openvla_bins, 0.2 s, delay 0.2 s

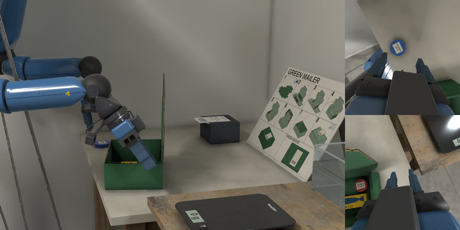R -58 118 1310, 58 81 11, 3 11 -99, 34. L -235 42 1774, 10 84 53, 95 8 -31, 81. Base. Camera 1379, 0 -97 -23

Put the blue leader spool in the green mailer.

128 128 128 128 128 128 92 128 128 128 128 128 128 219 128 128 128
